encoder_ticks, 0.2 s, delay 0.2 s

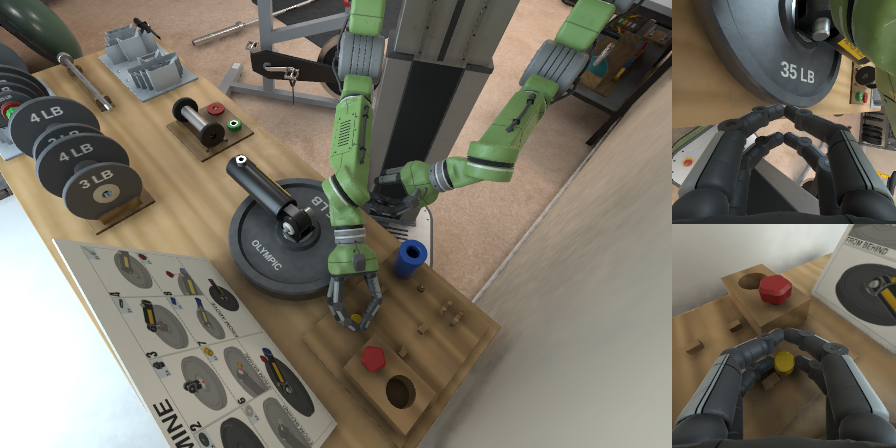R joints -4 -21 34 67 36 -30 64, 588 -113 35, 81 26 -53, 30 -95 0, 0, tips 18 -6 147, 18 7 147, -18 19 147, -18 -20 146. L joints -28 -36 52 75 68 -91 112, 316 -111 74, -8 -69 -72, -45 -62 64, 0, tips 18 6 146, 18 -7 146, -18 -7 146, -18 6 146. Torso joints 792. Base. Camera 772 -169 653, -54 -3 -84, -16 98 7
2005,1805,2437,2812,2456,1712,2776,0,18,-6,147,18,7,147,-18,19,147,-18,-20,146,1730,1637,2643,2906,2827,1010,3323,0,18,6,146,18,-7,146,-18,-7,146,-18,6,146,792,0,0,2048

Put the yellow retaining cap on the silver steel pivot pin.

2006,1800,2443,2816,2453,1706,2783,0,18,-3,145,18,2,145,-18,15,146,-18,-16,145,1730,1637,2643,2906,2827,1010,3323,0,18,3,145,18,-3,144,-18,-3,144,-18,3,144,792,0,0,2048
